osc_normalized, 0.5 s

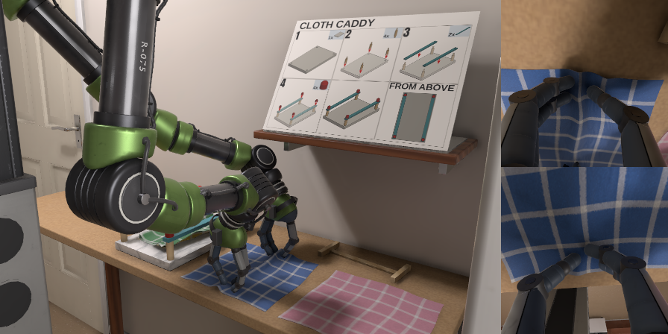R 332 -147 17, 0 0 -100, -1 -100 0, 13, tips 0 -13 146, 12 8 147, -12 25 146. L 531 -158 18, 0 0 -100, -1 -100 0, 17, tips 0 12 146, 12 -21 147, -12 -24 146. Base. Camera -353 -702 501, 79 57 -24, 59 -81 1

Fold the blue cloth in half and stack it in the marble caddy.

[0.000, -0.002, 0.000, 0.000, 0.000, 0.000, 1.00, 0.000, 0.072, -0.030, 0.000, -0.050, -0.026, 0.000, -0.055, -0.017, 0.000, -0.002, -0.001, 0.000, 0.000, 0.000, 1.00, 0.000, -0.078, -0.046, 0.000, 0.085, -0.026, 0.000, 0.087, -0.020, 0.000, 0.000, 0.000]
